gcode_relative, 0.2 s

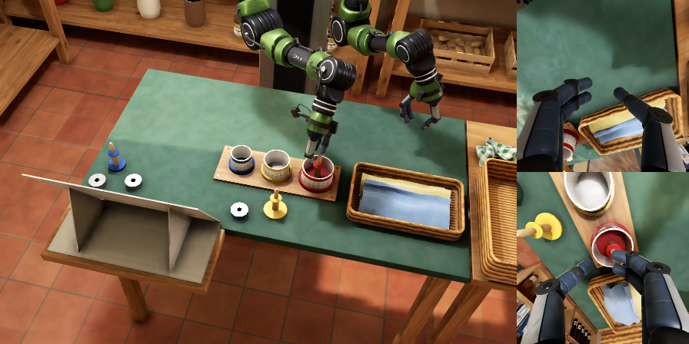R 556 174 140, 0 0 -100, -96 28 0, 26, tips 0 -22 145, 12 21 146, -12 21 146. L 347 440 127, 0 0 -100, 50 86 0, 31, tips 0 25 145, 12 -23 146, -12 -23 147. Base. Camera 1524 223 1187, -63 -13 -76, -22 97 1

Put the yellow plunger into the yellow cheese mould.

T1 G91 G1 X23.3 Y-16.7 Z3.5 A0.0 B0.0 C-1.1 S26.2
T2 G91 G1 X0.0 Y0.0 Z0.0 A0.0 B0.0 C0.0 S30.9
